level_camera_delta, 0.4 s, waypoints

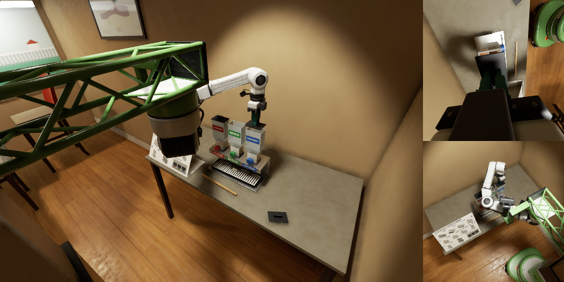R 190 476 861, 0 100 0, -62 0 -79, 13. Base. Camera 890, -4 55 83, 100 8 0

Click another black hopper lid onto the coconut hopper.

R501505500501500500487 B500500500
